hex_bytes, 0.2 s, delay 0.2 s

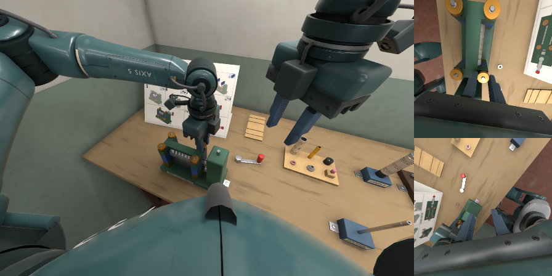R 135 172 177, 0 100 1, 39 1 -92, 37. L -13 333 274, -1 100 0, 51 0 86, 24. Base. Head 4 48. Camera 474, 0 74 67, 100 0 0

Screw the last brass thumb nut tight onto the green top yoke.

800800800800800800A978008088028067EDD18E17800800800800800
